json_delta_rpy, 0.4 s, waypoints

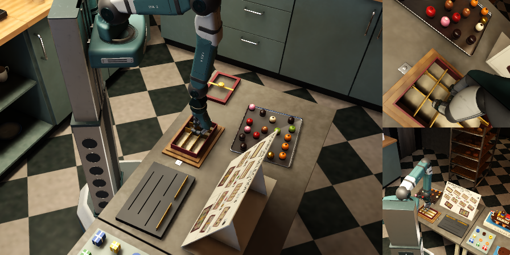R 335 -114 52, -46 32 -83, 69 -46 -56, 0, tips 31 47 121, 20 38 69, 4 48 120. Base. Camera 228 -1265 1231, 6 70 -71, 100 -6 2

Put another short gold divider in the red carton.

{"arm": {"position": {"x": -6.0, "y": -21.3, "z": 28.6}, "rotation": {"roll": 0.5, "pitch": 0.0, "yaw": -8.1}, "thumb": {"thumb_x": 0.3, "thumb_y": 0.7, "thumb_z": -0.3}, "index": {"index_x": 0.1, "index_y": -0.7, "index_z": 0.0}, "middle": {"middle_x": 0.0, "middle_y": -0.1, "middle_z": 0.0}}, "base": {"forward": 0.2, "left": 0.0, "turn_left": 0.0}}
